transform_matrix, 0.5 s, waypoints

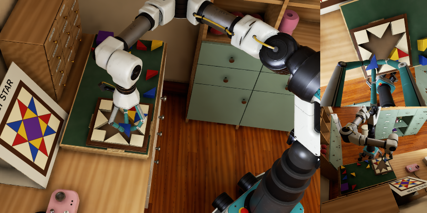R 422 -446 98, -1 0 -100, -100 1 1, 22, tips 0 -18 199, 15 9 199, -15 9 199. Base. Camera 855 157 1165, -43 -44 -79, -77 63 6
matrix: -0.007 -1.000 -0.005 0.422 -1.000 0.007 0.005 -0.446 -0.005 0.005 -1.000 0.098; gripper: 0.022; thumb: 0.000 -0.018 0.199; index: 0.015 0.009 0.199; middle: -0.015 0.009 0.199
base: 0.000 0.000 0.000

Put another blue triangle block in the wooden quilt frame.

matrix: -0.006 -1.000 0.000 0.426 -1.000 0.006 0.004 -0.442 -0.004 0.000 -1.000 0.095; gripper: 0.007; thumb: 0.000 -0.011 0.196; index: 0.007 0.004 0.195; middle: -0.006 0.004 0.195
